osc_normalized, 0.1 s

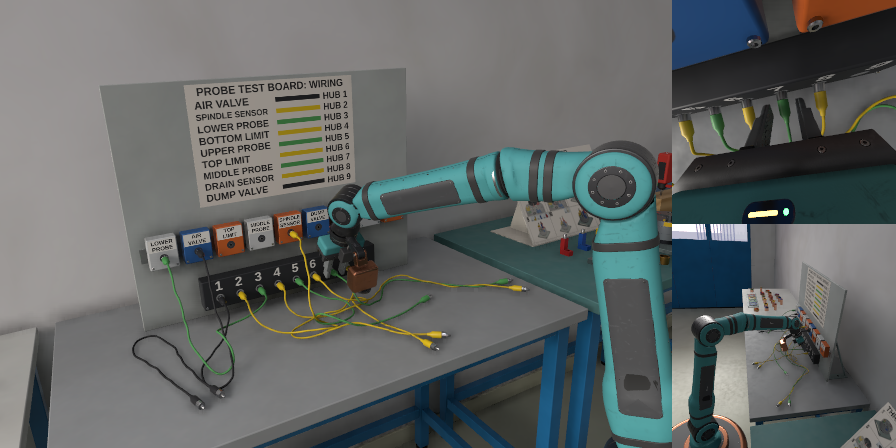R 794 13 69, 41 -19 -89, -42 -91 0, 33. Base. Camera 12 948 582, 61 -74 -30, -78 -62 -5

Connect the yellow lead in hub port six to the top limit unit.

[-0.029, 0.017, 0.022, 0.000, 0.000, 0.000, 0.41, 0.000, 0.000, 0.000]
